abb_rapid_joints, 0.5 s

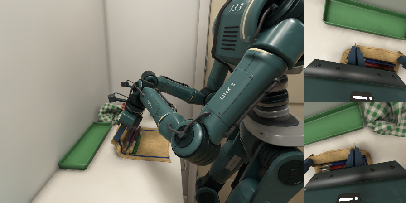R joints 11 0 -21 104 -7 -87 21, 488 -116 843, 49 -1 -87, -1 -100 1, 2. L joints 35 15 -60 97 12 -87 59, 486 41 842, 49 1 -87, 0 -100 -1, 2. Torso joints 448. Base. Camera 278 697 1208, 11 -94 -32, -99 -12 0
T_ROB_R: MoveAbsJ [10.6,-0.1,-21.1,103.9,-7.2,-87.0,20.7], vmax, fine, tool0;
T_ROB_R: g_MoveTo 2.3;
T_ROB_L: MoveAbsJ [34.8,15.1,-59.8,97.2,12.1,-87.4,59.2], vmax, fine, tool0;
T_ROB_L: g_MoveTo 2.3;
Set_torso [447.8];
Set_base [0.0,0.0,0.0];

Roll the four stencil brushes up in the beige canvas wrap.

T_ROB_R: MoveAbsJ [-0.6,3.3,-24.5,112.8,-14.6,-74.5,25.3], vmax, fine, tool0;
T_ROB_R: g_MoveTo 0.0;
T_ROB_L: MoveAbsJ [29.7,19.2,-66.4,106.1,-2.7,-84.7,67.4], vmax, fine, tool0;
T_ROB_L: g_MoveTo 1.4;
Set_torso [448.8];
Set_base [-0.1,0.0,0.0];
